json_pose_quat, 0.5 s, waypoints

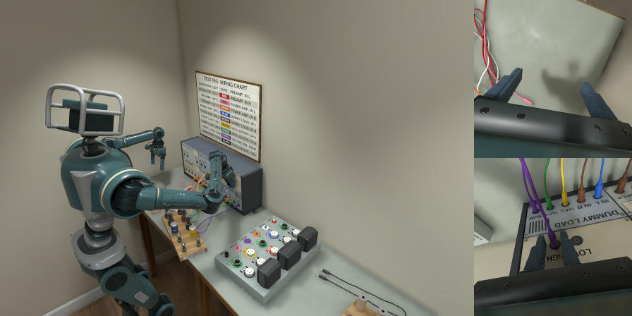R 613 -124 974, 40 -3 -92, 5 100 0, 25. L 460 394 958, -21 -1 -98, -2 100 0, 98. Base. Camera -244 -1115 1779, 60 66 -44, 73 -68 -2
{"right": {"position": [0.613, -0.124, 0.974], "rotation": [0.205, 0.027, 0.978, -0.007], "gripper": 0.025}, "left": {"position": [0.460, 0.394, 0.958], "rotation": [0.104, 0.010, -0.995, 0.002], "gripper": 0.098}, "base": [0.000, 0.000, 0.000]}

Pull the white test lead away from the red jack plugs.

{"right": {"position": [0.595, -0.123, 0.997], "rotation": [0.196, 0.026, 0.980, -0.009]}}
